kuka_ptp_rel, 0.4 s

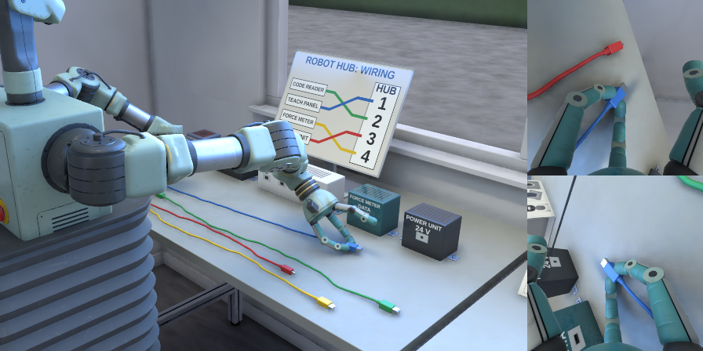R joints 88 11 -126 57 -145 111 99, 631 -293 17, 10 -74 -66, -9 66 -75, 68, tips 0 -100 135, 13 0 144, -14 0 144. L joints 90 39 -124 81 -154 117 106, 518 479 17, -11 74 -67, -9 66 75, 68, tips 0 99 135, 13 1 144, -13 2 144. Torso joints 369. Base. Camera -387 -1049 692, 65 67 -37, 72 -70 0

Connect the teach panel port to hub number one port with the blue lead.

R: PTP_REL {A1 3.95, A2 0.39, A3 -0.44, A4 3.25, A5 0.93, A6 2.70, A7 -1.28}
R: GRIP(67.3)
L: PTP_REL {A1 4.51, A2 0.22, A3 -1.25, A4 3.47, A5 0.34, A6 2.69, A7 -2.04}
L: GRIP(64.8)
